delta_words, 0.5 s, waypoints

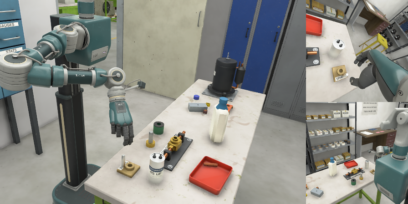R -68 536 775, 1 100 1, 35 0 -94, 43, tips 15 17 124, 24 76 125, 6 76 126, -10 40 66, -21 39 59. Base. Camera 1525, 3 44 90, 100 -7 0

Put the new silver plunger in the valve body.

R left 3 down 39 tipaway 0t500500500i500499500m500500500r500500500l500501499 B500500500
